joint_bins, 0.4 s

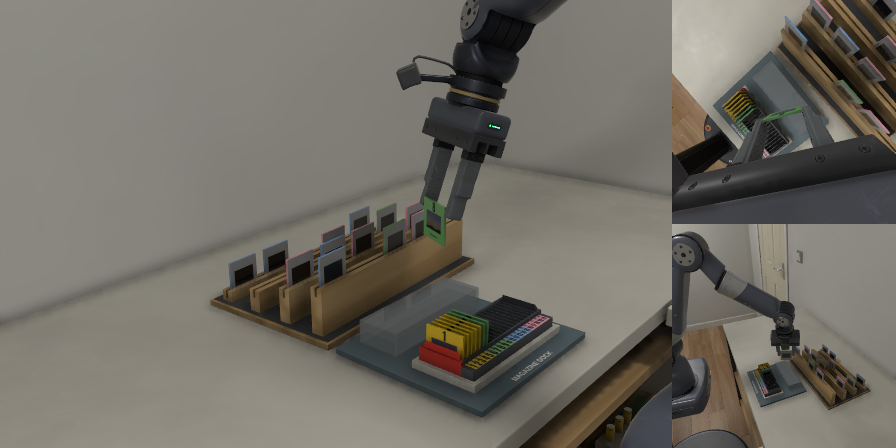R joints 9 33 90 22 56 -96, 512 -3 171, 9 30 -95, 96 -27 0, 49. Torso joints 540. Base. Camera -107 641 458, 75 -58 -33, -62 -78 -3

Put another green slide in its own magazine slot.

124 121 158 128 124 72 106 128 128 128 128
